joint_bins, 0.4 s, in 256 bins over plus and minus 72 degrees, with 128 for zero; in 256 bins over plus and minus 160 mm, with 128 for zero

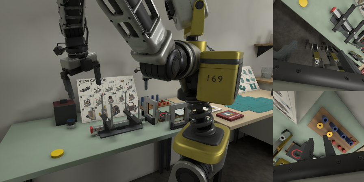R joints 101 56 -116 76 -80 75 -12, 501 -397 169, 0 0 -100, 48 -88 0, 26. L joints 5 130 -1 130 -46 57 27, 322 275 321, 13 -23 -97, -1 -97 23, 110. Torso joints 466. Base. Camera -161 613 450, 58 -78 -24, -80 -60 -1

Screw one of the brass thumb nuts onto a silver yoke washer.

110 123 128 118 127 112 124 61 128 128 128 128 128 128 128 255 128 128 128 128
